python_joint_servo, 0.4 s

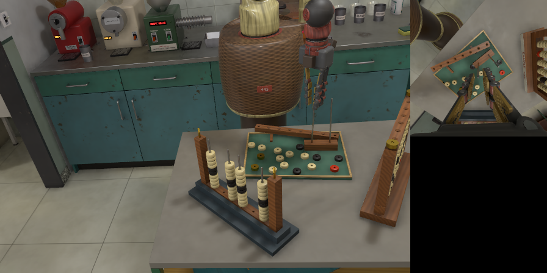R joints -17 16 30 108 -3 26 63, 491 139 201, 2 -2 -100, 68 73 0, 22. Torso joints 417. Base. Camera 1549 -78 781, -83 -12 -54, -6 99 -12
arm.servo_j([-0.304, 0.271, 0.521, 1.882, -0.047, 0.450, 1.094])
arm.gripper.move(0.022)
torso.move(0.417)
base.move(0.000, 0.000, 0.000)

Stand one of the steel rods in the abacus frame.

arm.servo_j([-0.304, 0.273, 0.521, 1.880, -0.048, 0.451, 1.095])
arm.gripper.move(0.000)
